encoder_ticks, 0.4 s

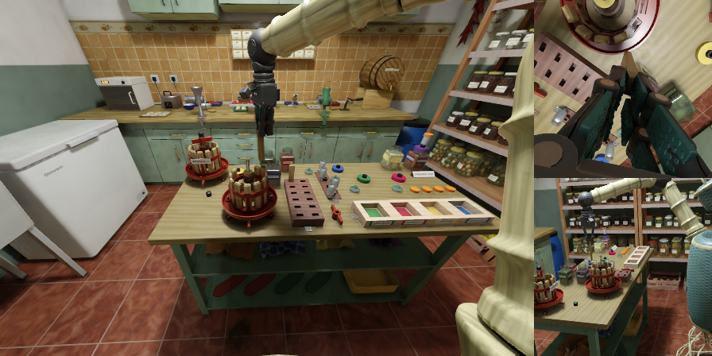R joints 152 16 34 88 -29 -77 108, 741 -101 290, 0 -1 -100, 97 26 0, 9. Torso joints 399. Base. Head -9 33. Camera 138 -14 488, 83 -13 -54, -16 -99 0
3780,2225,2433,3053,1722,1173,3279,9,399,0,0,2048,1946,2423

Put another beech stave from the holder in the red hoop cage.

3757,2182,2482,3057,1735,1198,3254,0,399,0,0,2048,1946,2423
